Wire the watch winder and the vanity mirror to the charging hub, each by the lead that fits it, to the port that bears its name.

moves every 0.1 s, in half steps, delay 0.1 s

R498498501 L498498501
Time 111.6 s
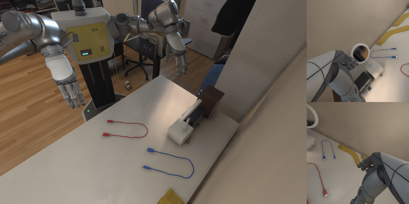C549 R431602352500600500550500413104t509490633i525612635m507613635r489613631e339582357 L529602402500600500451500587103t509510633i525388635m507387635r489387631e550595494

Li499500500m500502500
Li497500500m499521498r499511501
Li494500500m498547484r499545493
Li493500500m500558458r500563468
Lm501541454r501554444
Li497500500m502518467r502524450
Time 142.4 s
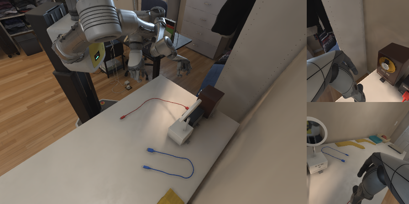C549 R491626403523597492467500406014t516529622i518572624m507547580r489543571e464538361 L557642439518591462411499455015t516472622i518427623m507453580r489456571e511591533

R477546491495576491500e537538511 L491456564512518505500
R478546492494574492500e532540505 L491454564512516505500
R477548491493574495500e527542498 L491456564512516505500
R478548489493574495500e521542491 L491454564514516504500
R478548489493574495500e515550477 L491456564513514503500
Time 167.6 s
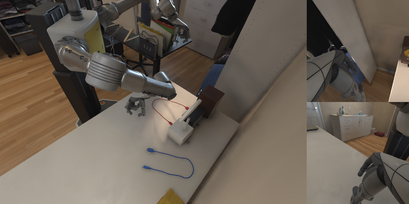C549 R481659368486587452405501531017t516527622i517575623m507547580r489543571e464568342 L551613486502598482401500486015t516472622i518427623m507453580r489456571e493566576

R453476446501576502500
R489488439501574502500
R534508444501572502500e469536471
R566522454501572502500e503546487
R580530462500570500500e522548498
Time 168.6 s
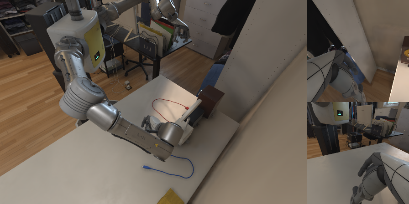C549 R496665346449586502503499600017t516527622i517575623m507547580r489543571e450583328 L551613485503598482401500486015t516472622i518427623m507453580r489456571e493566576

R563538479497522497500
R539524488
R517510499499502498500
hold
hold
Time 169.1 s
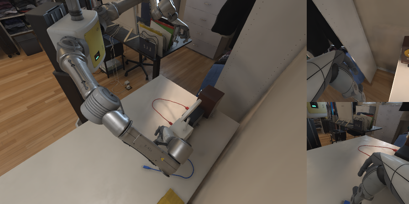C549 R510673341450586511523500597017t516527622i517575623m507547580r489543571e459596332 L552613485502598483401500486015t516472622i518427623m507453580r489456571e493566576

hold
hold
hold
R499496506
hold
hold
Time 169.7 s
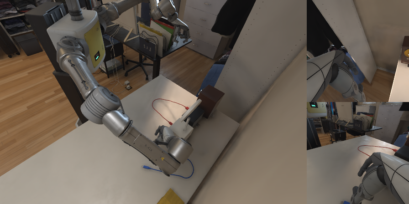C549 R511673342451586511522500597017t516527622i517575623m507547580r489543571e459595333 L551613485502598483401500486015t516472622i518427623m507453580r489456571e493566576

hold
R494502492
R489510483
R484522471500500497500
R482530463
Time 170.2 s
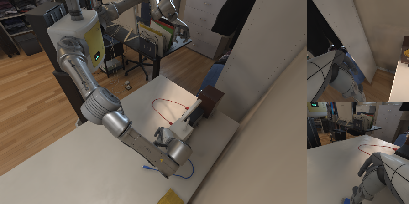C549 R510675339451586511522500597017t516527622i517575623m507547580r489543571e459596332 L551613485502598482401500486015t516472622i518427623m507453580r489456571e493566576

R479538463
R480542470
R486538483
R492526494
R496512501
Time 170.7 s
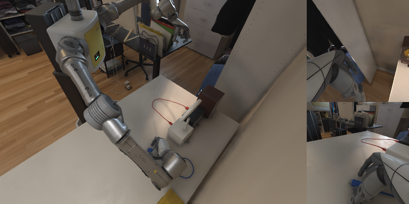C549 R506685331452587512523500597017t516527622i517575623m507547580r489543571e459606333 L551613485502598483401500486015t516472622i518427623m507453580r489456571e493566576

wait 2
R497498503
hold
R496498501
Rt500499501
hold
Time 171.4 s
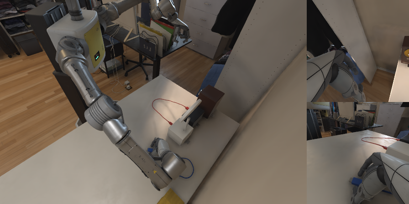C549 R506686331452587511522500597017t516528622i517575623m507547580r489543571e459607333 L551613485502598482401500486015t516472622i518427623m507453580r489456571e493566576

hold
Rt500502500i500497500
Rt501504500i501496500
R497496503
Rt500504500i500496500
Rt501504500i500496500
Rt501504500i500496500
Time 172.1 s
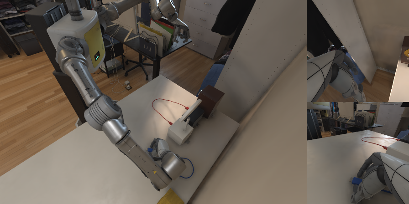C549 R505686331452587511522500597011t517532622i518571623m507547580r489543571e459607333 L551613485502598483401500486015t516472622i518427623m507453580r489456571e493566576

Rt501504500i501496500
Rt501504500i501496500
Rt500499500i499500500
Rt501511496i502489495m500500498r500500498
Rt502523490i504477487m500500496r500500497
